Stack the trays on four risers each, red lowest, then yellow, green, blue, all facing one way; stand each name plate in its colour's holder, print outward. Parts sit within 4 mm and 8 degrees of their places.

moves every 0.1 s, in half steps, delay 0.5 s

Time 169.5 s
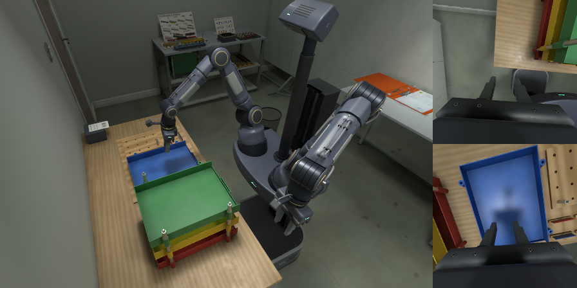C541 R436710487484599495471500596035e499605518 L553678358487599493456500590040e612596415

hold
hold
hold
R502500501
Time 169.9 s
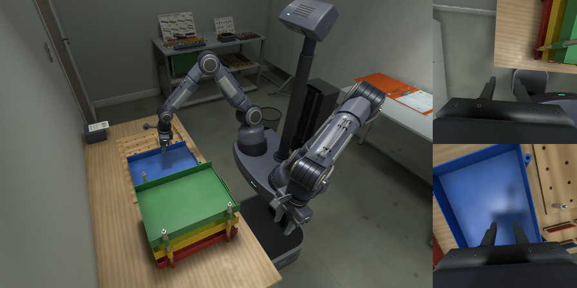C541 R430723495483598495475501597035e491610518 L553678358487599493456500590040e613596415

R501500498
hold
R503498499
hold
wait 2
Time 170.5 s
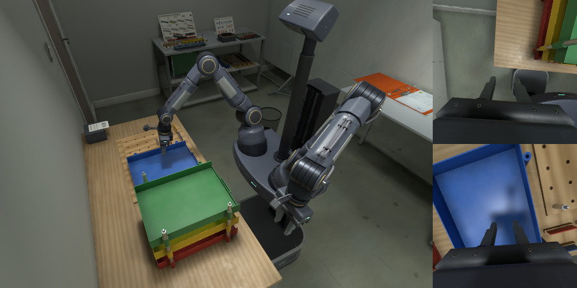C541 R430724495483598495475500597035e491610517 L553678358487599493456500590040e613596415

B500495500
B500484500
B500468500
B500455499
B499445499
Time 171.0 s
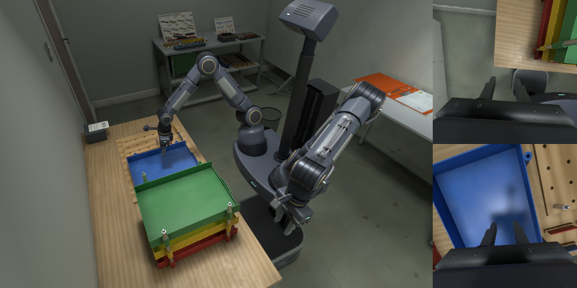C541 R430723495483598495475500597035e491610517 L553678358487599493456500590040e613596415

B499443499
B499444500
B500453499
B500467499
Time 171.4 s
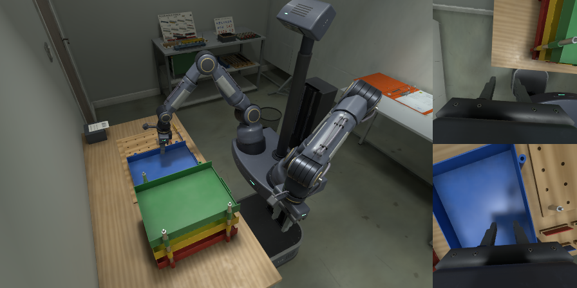C541 R426723502483598496475500597035e486610528 L549679365487599494456500590040e607596426

B500482500
hold
hold
hold
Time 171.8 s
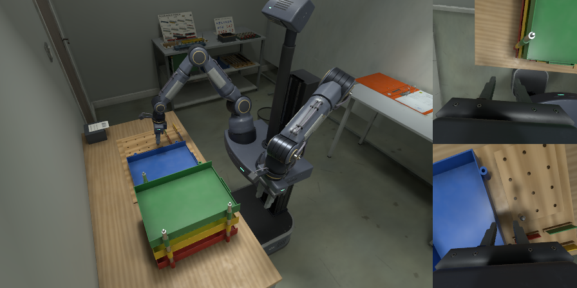C541 R416724525483598495476501597035e477610549 L539678388487599493456501590040e598596446

hold
hold
hold
hold
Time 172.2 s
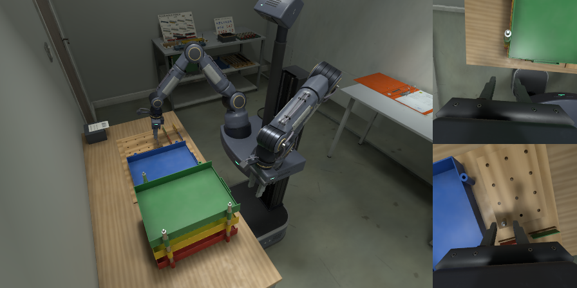C541 R413723531483598495476500597035e475610553 L536678393487599493456501590040e595596450

R502514501
R502530501
R502542501
R502544501
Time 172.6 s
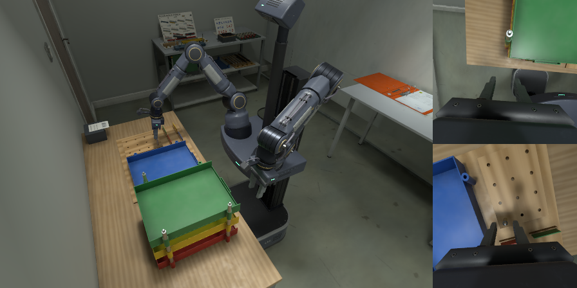C541 R413723531483598495476500597035e475610553 L536678393487599493456500590040e596596450

R502542501
R502534501
R500518500
R502506501
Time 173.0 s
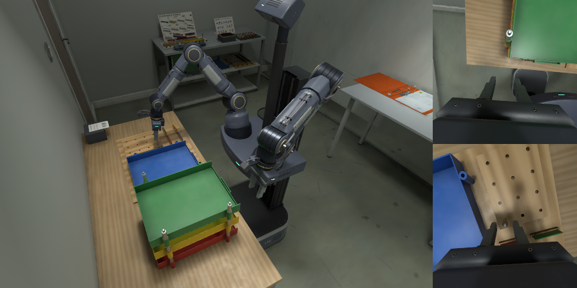C541 R413728531483598495476500597035e472612551 L536678393487599493456500590040e596596450

hold
R502498501
R500498500500500500464
hold
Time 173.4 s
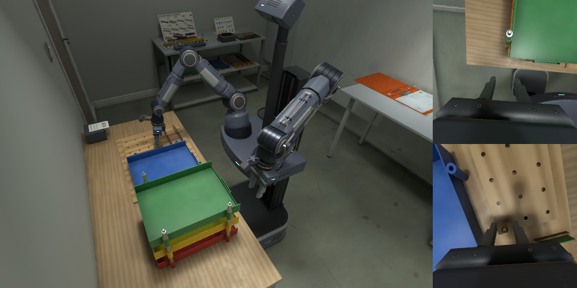C541 R413736531483598495476500597035e468616550 L536678393487599493456500590040e596596450

R502498501
hold
hold
hold
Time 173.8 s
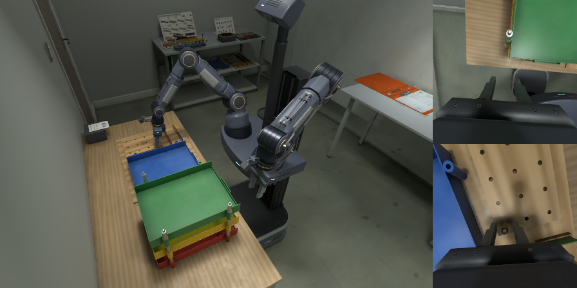C541 R413737531483598495476500597035e468616550 L536678393487599493456500590040e596596450

hold
hold
R502496501
R503478499
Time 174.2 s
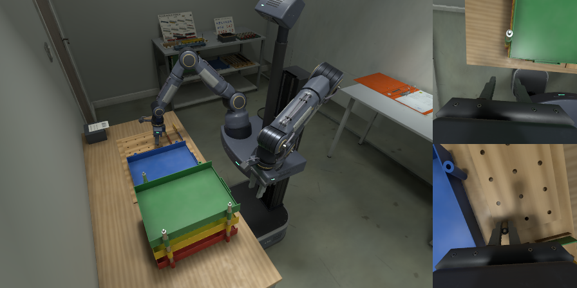C541 R413736531483598495476500597013e468616550 L536678393487599493456500590040e596596450

R507454494
R522434475500494500500
R539424454500490500500
R550426437500486500500
R556430429500484500500
R560438426500484500500
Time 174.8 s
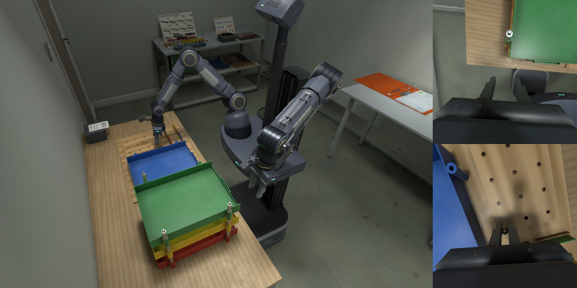C541 R414732530483598495476500597012e470614550 L536678393487599493456500590040e596596450

R563440423500484500500
R563442423500484500500
R563446425500484500500
R564446421500484500500
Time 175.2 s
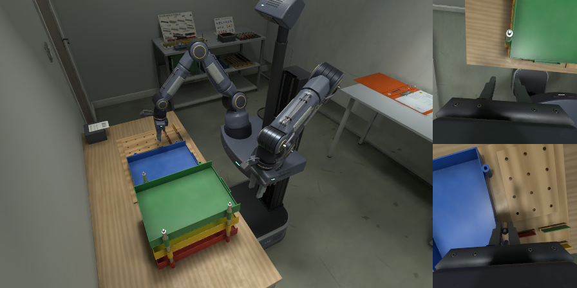C541 R423717518483598494466500594012e482605550 L536678393487599493456500590040e596596450

R565448420500484500500
R565450420499482497500
R565452420499482497500
R566454418500482500500
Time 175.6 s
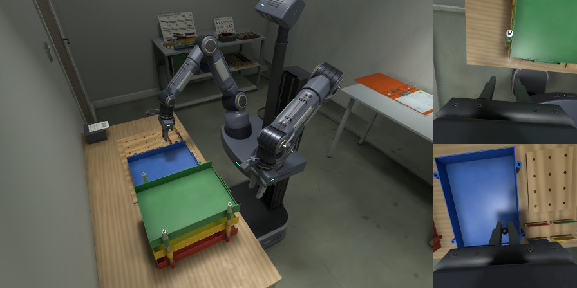C541 R436705502484598492456500590012e491600549 L536678393487599493456500590040e595596450

R565456420500482500500
R565458420500482500500
R568460417498482499500
R568464417498482499500
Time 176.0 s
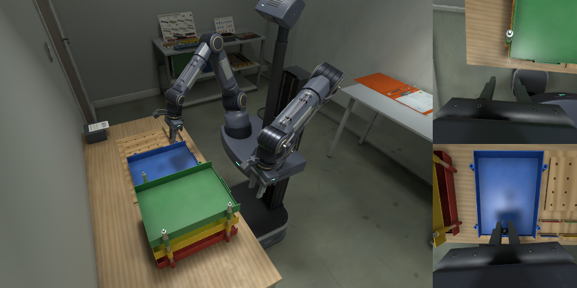C541 R450694484485598490445500583012e497597547 L536678393487599493456500590040e595596450

R568468419500482500500
R568474417500482500500
R568482417500482500500
R552502438500486500500
